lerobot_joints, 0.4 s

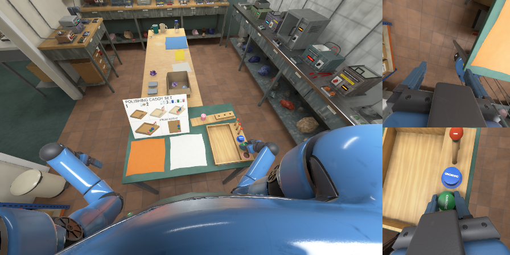R joints 54 -3 96 31 -82 -71, 395 -455 49, 52 15 -84, 27 -96 0, 40. L joints 40 15 100 0 -115 -40, 410 493 156, 0 0 -100, 0 -100 0, 94. Torso joints 836. Base. Head -12 57. Camera 99 -14 869, 53 -11 -84, -21 -98 0
{"right_j1.pos": 54.0, "right_j2.pos": -3.2, "right_j3.pos": 96.4, "right_j4.pos": 31.0, "right_j5.pos": -81.8, "right_j6.pos": -70.9, "right_grip.pos": 42, "left_j1.pos": 40.0, "left_j2.pos": 14.6, "left_j3.pos": 100.4, "left_j4.pos": 0.0, "left_j5.pos": -115.0, "left_j6.pos": -40.0, "left_grip.pos": 100, "t1.pos": 836.1, "forward.pos": 0.0, "left.pos": 0.0, "turn_left.pos": 0.0, "pan.pos": -12.0, "tilt.pos": 57.1}

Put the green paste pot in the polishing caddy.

{"right_j1.pos": 54.0, "right_j2.pos": -3.2, "right_j3.pos": 96.3, "right_j4.pos": 31.1, "right_j5.pos": -81.6, "right_j6.pos": -71.0, "right_grip.pos": 58, "left_j1.pos": 40.0, "left_j2.pos": 14.6, "left_j3.pos": 100.4, "left_j4.pos": 0.0, "left_j5.pos": -115.0, "left_j6.pos": -40.0, "left_grip.pos": 100, "t1.pos": 836.1, "forward.pos": 0.0, "left.pos": -0.1, "turn_left.pos": 0.0, "pan.pos": -12.0, "tilt.pos": 57.1}
